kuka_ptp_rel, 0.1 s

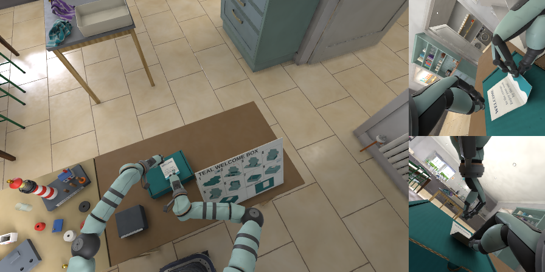R joints 54 53 -54 118 16 -84 111, 599 -158 882, 60 6 -80, 80 -9 60, 0, tips 11 33 105, 15 39 104, 4 43 103. L joints 94 14 -67 43 101 -44 -12, 682 -120 896, 22 -15 -96, -44 87 -24, 0, tips 13 -37 104, 18 -45 105, 3 -42 106. Torso joints 180. Base. Camera 263 -248 1878, 44 -11 -89, -32 -95 -4

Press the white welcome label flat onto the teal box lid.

R: PTP_REL {A1 0.03, A2 -0.05, A3 -0.01, A4 -0.03, A5 0.01, A6 -0.03, A7 -0.02}
L: PTP_REL {A1 -0.23, A2 -2.18, A3 0.74, A4 -3.34, A5 0.26, A6 0.76, A7 -2.45}
